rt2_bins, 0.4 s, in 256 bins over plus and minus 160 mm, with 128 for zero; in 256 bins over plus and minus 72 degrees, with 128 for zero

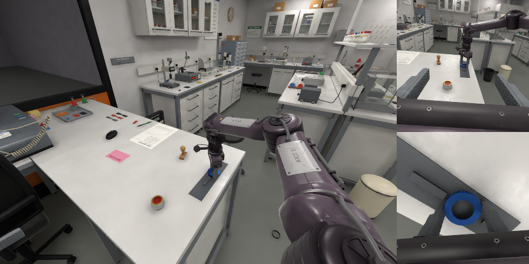R 534 -498 22, 0 0 -100, 84 -54 0, 61. L 415 99 278, 25 -97 -7, -97 -25 2, 110. Base. Camera 125 -58 605, 66 -55 -51, -64 -77 0

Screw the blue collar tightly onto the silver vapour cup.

0 129 137 147 128 128 134 138 128 128 128 128 128 128 0 128 128 128
